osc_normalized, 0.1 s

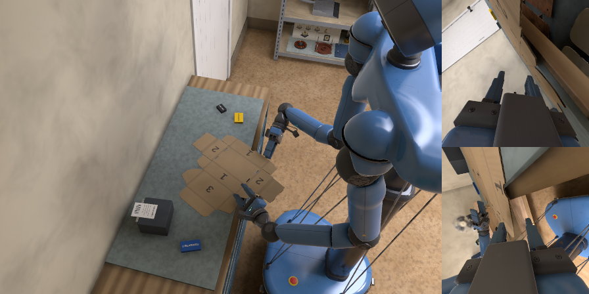R 332 -196 17, 17 85 -49, -16 -47 -87, 43. L 401 56 67, 67 -72 -16, 42 55 -72, 46. Base. Camera 280 836 1336, 16 -60 -78, -97 -26 0

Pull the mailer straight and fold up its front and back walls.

[0.036, 0.001, -0.005, 0.121, -0.060, -0.052, 0.19, -0.058, 0.060, -0.012, -0.208, 0.161, 0.122, 0.03, 0.000, 0.000, 0.000]
